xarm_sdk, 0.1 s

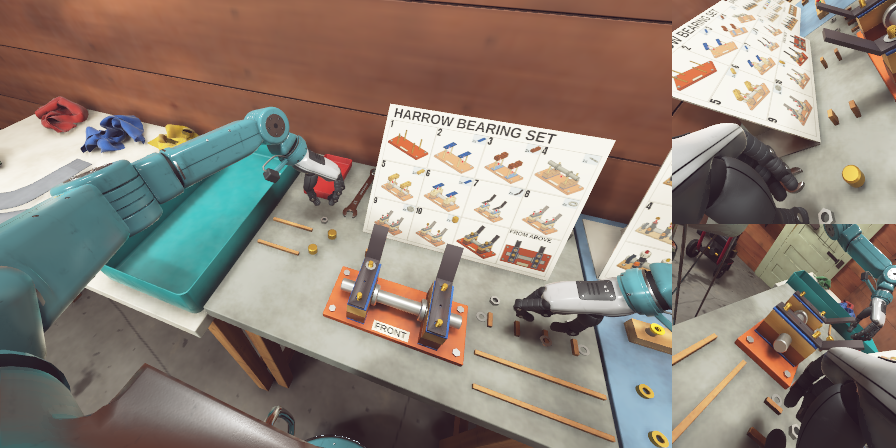R 447 -233 61, -1 5 -100, 0 100 5, 15, tips 17 26 106, 17 68 107, 6 44 74. L 586 235 76, 0 0 -100, -52 85 1, 18, tips 15 -30 124, 21 -63 126, 4 -63 126. Base. Camera 127 28 563, 61 24 -75, 36 -93 0
right.set_servo_cartesian([446.6, -233.2, 61.4, 177.1, -0.4, -179.9])
right.set_gripper_position(136)
right.move_thumb(17.1, 25.5, 106.3)
right.move_index(17.1, 68.2, 107.4)
right.move_middle(6.3, 43.6, 74.1)
left.set_servo_cartesian([585.9, 235.3, 76.2, 179.6, -0.1, -148.7])
left.set_gripper_position(163)
left.move_thumb(15.4, -30.0, 123.9)
left.move_index(21.1, -63.4, 125.5)
left.move_middle(3.9, -63.5, 125.7)
base.move(0.0, 0.0, 0.0)

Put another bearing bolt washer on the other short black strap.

right.set_servo_cartesian([448.1, -264.9, 50.4, 177.6, -0.3, -179.9])
right.set_gripper_position(134)
right.move_thumb(17.0, 25.5, 106.3)
right.move_index(17.1, 68.2, 107.3)
right.move_middle(6.3, 43.7, 73.3)
left.set_servo_cartesian([586.1, 235.9, 76.7, 179.6, -0.1, -148.7])
left.move_thumb(15.5, -29.9, 123.9)
left.move_index(21.1, -63.3, 124.9)
left.move_middle(3.9, -63.6, 124.9)
